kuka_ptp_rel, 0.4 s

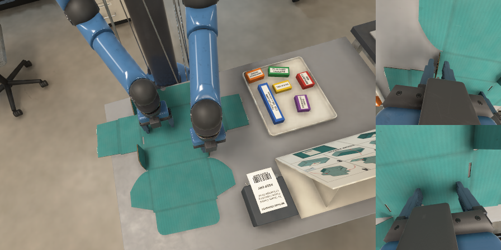R joints -26 12 70 0 -82 23, 463 -32 15, 1 0 -100, 4 -100 0, 80. L joints -11 31 49 0 -80 11, 595 119 56, 0 0 -100, 0 -100 0, 22. Torso joints 798. Base. Camera 862 73 805, -43 0 -90, 19 98 -10

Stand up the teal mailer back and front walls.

R: GRIP(79.9)
L: PTP_REL {A1 -0.01, A2 -0.12, A3 0.16, A4 -0.02, A5 0.09, A6 0.02}
L: GRIP(16.1)
